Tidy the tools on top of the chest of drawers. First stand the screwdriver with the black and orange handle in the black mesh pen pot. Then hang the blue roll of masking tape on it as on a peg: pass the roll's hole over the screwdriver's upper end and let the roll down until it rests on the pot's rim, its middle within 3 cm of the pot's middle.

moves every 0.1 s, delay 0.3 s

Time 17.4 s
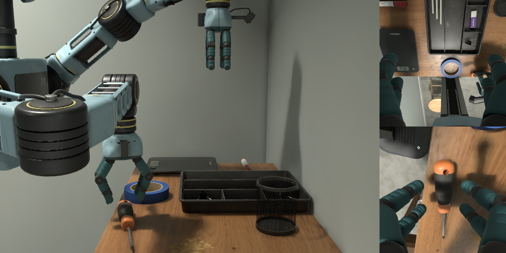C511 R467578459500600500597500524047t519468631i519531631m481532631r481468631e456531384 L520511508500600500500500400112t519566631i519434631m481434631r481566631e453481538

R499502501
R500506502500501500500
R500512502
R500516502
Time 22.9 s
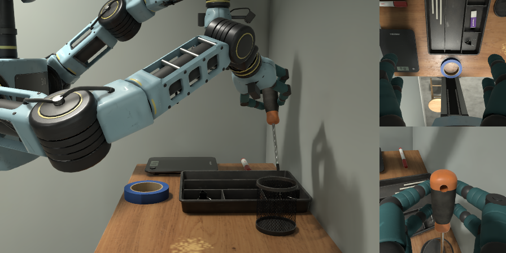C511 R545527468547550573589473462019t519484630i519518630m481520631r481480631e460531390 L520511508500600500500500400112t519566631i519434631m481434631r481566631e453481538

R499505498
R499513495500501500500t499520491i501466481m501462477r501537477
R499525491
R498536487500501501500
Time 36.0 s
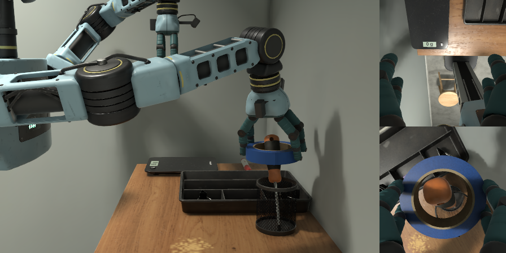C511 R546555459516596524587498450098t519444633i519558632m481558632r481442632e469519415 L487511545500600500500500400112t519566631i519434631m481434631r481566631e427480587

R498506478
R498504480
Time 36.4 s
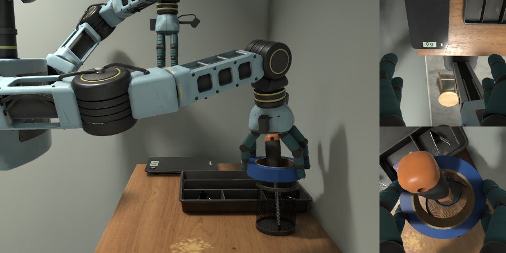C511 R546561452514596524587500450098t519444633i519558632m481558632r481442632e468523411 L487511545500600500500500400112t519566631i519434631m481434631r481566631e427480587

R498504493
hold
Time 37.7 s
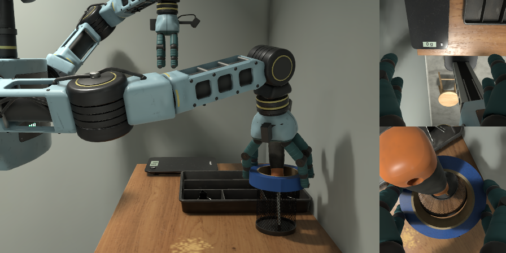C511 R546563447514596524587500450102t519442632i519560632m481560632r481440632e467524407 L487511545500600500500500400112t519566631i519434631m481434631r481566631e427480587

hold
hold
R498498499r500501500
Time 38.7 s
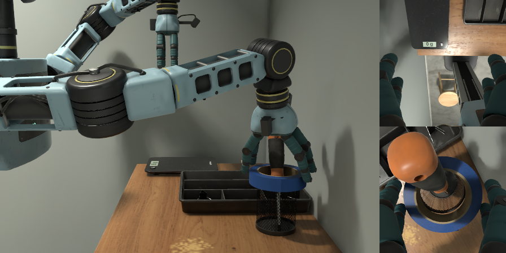C511 R546559447514596524587499450108t519439633i519563633m481563633r481437633e467523407 L487511545500600500500500400112t519566631i519434631m481434631r481566631e427480587

R468451495502500489500
R462455494502500489500i500501499
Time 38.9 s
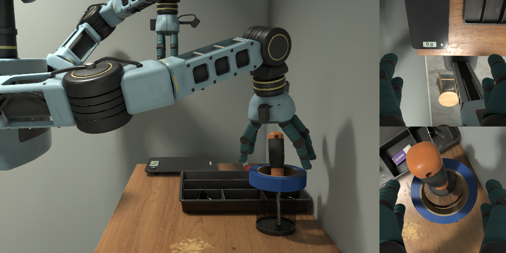C511 R544552447517596524587497450112t519436633i519564632m481564632r481436632e467521405 L487511545500600500500500400112t519566631i519434631m481434631r481566631e427480587

R462464494502499490500
R469474495501499493500
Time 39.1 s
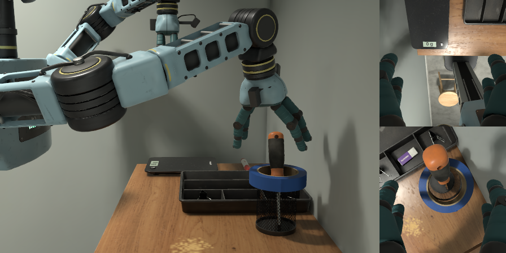C511 R541544446523594525586492450112t519435632i519565632m481565632r481435632e465519400 L487511545500600500500500400112t519566631i519434631m481434631r481566631e427480587

R479484497501499496500
R489491499
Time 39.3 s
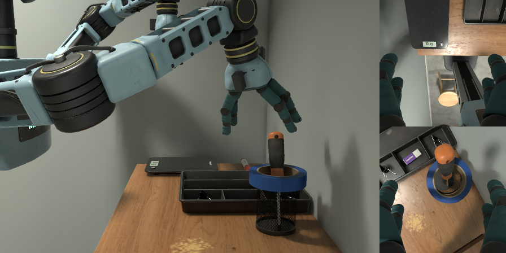C511 R535536445530592526585486450112t519434631i519566631m481566631r481434631e461518393 L486511545500600500500500400112t519566631i519434631m481434631r481566631e427480587

hold
hold
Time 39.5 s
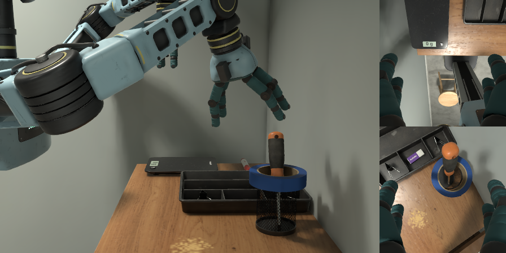C511 R530532444534590526585482450112t519434631i519566631m481566631r481434631e458517387 L486511545500600500500500400112t519566631i519434631m481434631r481566631e427480587

hold
hold
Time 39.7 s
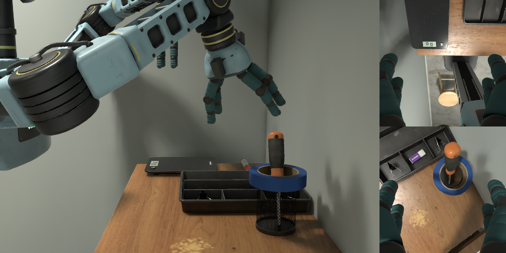C511 R528531444535590527585482450112t519434631i519566631m481566631r481434631e457517386 L486511545500600500500500400112t519566631i519434631m481434631r481566631e427480587

hold
hold
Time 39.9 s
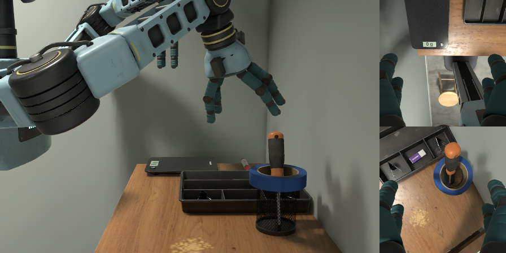C511 R528531444535590527585482450112t519434631i519566631m481566631r481434631e457517386 L487511545500600500500500400112t519566631i519434631m481434631r481566631e427480587

hold
hold
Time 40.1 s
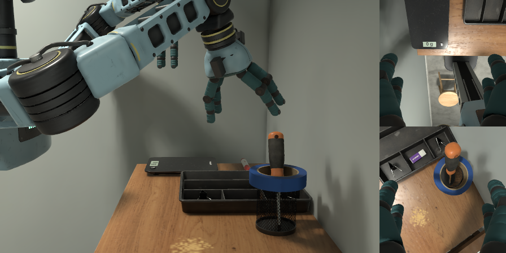C511 R528531444534590527585482450112t519434631i519566631m481566631r481434631e457517386 L487511545500600500500500400112t519566631i519434631m481434631r481566631e427480587

hold
hold
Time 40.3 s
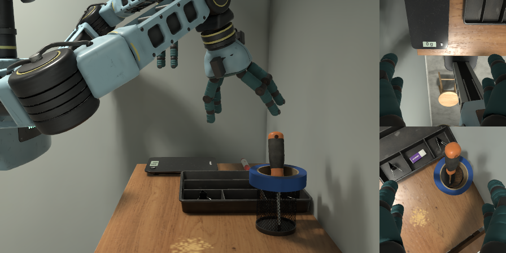C511 R528531444534590527585482450112t519434631i519566631m481566631r481434631e457517386 L487511545500600500500500400112t519566631i519434631m481434631r481566631e427480587

hold
hold
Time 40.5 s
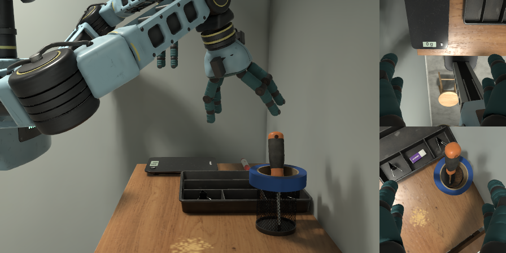C511 R528531444534590527585482450112t519434631i519566631m481566631r481434631e457517386 L487511545500600500500500400112t519566631i519434631m481434631r481566631e427480587

done
